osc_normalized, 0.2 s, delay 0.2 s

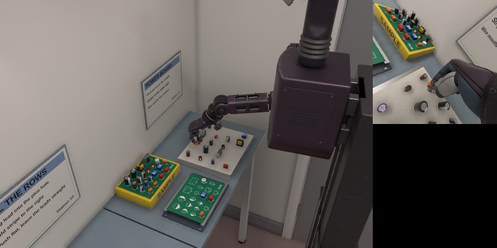R 425 -286 880, 0 0 -100, 98 20 0, 0, tips 12 30 104, 14 46 105, 6 38 53, -8 35 47, -18 35 43. Base. Camera 63 790 1792, 29 -76 -59, -94 -33 -3

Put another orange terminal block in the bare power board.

[-0.136, 0.185, 0.000, 0.003, 0.000, 0.351, 1.00, 0.006, 0.000, -0.005, 0.000, 0.000, 0.000, 0.000, 0.000, 0.000, -0.006, 0.008, -0.001, 0.000, 0.000, 0.000, 0.000, 0.000, 0.000]
